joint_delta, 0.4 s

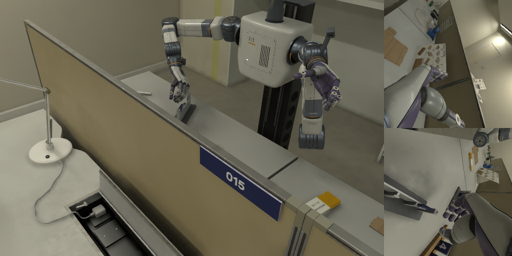R joints 69 70 -74 127 87 -48 -63, 471 -179 880, 57 3 -82, -22 97 -12, 20, tips 15 29 125, 21 64 125, 4 64 125, -12 65 122, -28 67 109. L joints 40 29 17 137 -6 -104 112, 487 463 1197, 100 6 2, 5 -96 26, 96, tips 15 12 123, 21 -106 124, 4 -106 125, -13 -107 122, -28 -104 102. Torso joints 602. Base. Camera 1296 855 1626, -55 -61 -57, -75 66 1

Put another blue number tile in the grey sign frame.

R504467491511279485805499t500501500i500500500m500500500r500500500l500500500 L503501499499500499500500 T499 B500500500
